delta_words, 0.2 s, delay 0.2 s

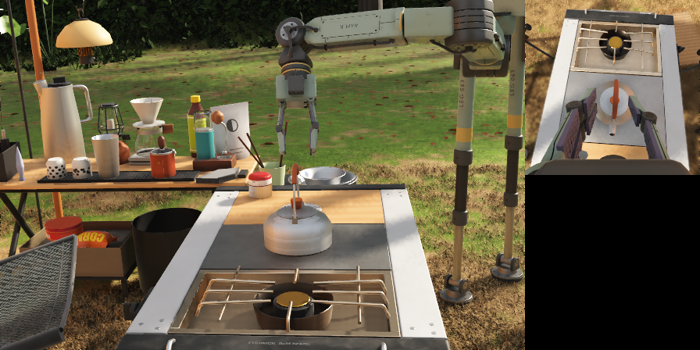R 57 327 1368, -3 85 -53, -100 0 6, 50. Camera 545, -1 27 96, 100 5 0

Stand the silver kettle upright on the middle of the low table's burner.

R left 7 down 39 near 18 cw 4 close 18
